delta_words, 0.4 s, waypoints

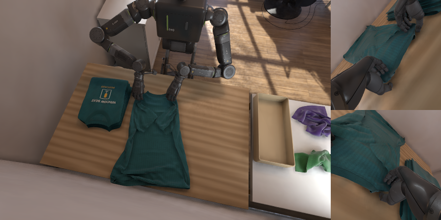R -177 1054 578, 0 100 -1, -17 -1 -99, 34, tips 15 22 124, 21 71 125, 4 71 125, -13 71 122, -28 75 110. L 29 1055 577, 0 100 -1, 56 1 83, 35, tips 15 -22 124, 21 -73 125, 4 -72 125, -13 -72 122, -27 -73 109. Base. Camera 1070, -1 92 40, 100 1 0

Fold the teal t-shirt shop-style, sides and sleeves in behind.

R down 1 tipaway 0 close 13t500506500i500491500m500492500r500492500l500492500 L down 2 away 1 tipaway 0 close 12t500494500i500507500m500506500r500508500l500508500 B500500500
